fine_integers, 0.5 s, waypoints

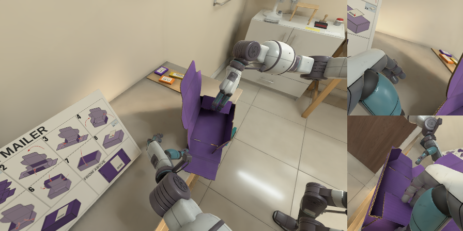R 724 -17 875, 16 8 -98, -6 100 7, 56, tips 21 17 153, 30 93 155, 6 93 153. L 787 288 847, 4 -81 -58, -100 -6 1, 100, tips 21 2 153, 30 -119 155, 6 -118 155. Base. Camera 581 588 1416, 38 -56 -74, -82 -58 2
72403,-1702,87475,-790,29715,1082,5600,2066,1689,15329,2988,9350,15467,569,9307,15317,78724,28818,84651,17079,-15971,8676,10036,2087,239,15320,2971,-11863,15479,562,-11810,15469,0,0,0

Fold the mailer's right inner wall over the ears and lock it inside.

72487,-1885,86870,-747,29787,900,5194,2157,2005,15326,2997,9048,15464,546,9350,15405,75361,30118,84651,17059,-15963,8644,11900,2124,2294,14655,2977,-13906,14821,555,-14000,14918,-10,-16,-1
